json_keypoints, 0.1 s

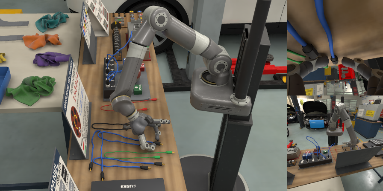R 298 308 6, -63 4 -77, -20 -97 11, 28, tips 0 -26 158, 30 125 157, 0 25 160, -30 125 157. Base. Camera 198 1501 1171, 11 -79 -60, -99 -17 3
{"arm": {"points": [373.8, 303.0, 98.6, 302.7, 331.6, 3.2, 293.1, 285.0, 8.4], "thumb": [0.0, -26.4, 157.6], "index": [30.3, 124.6, 156.7], "middle": [0.0, 24.8, 160.2], "ring": [-30.3, 125.1, 156.6]}, "base": [0.0, 0.0, 0.000]}

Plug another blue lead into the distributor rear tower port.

{"arm": {"points": [373.8, 303.2, 98.6, 302.9, 332.0, 3.1, 293.3, 285.2, 8.1], "thumb": [0.0, -26.4, 157.7], "middle": [0.0, 25.0, 159.6], "ring": [-30.3, 125.2, 156.8]}, "base": [0.1, 0.0, 0.000]}
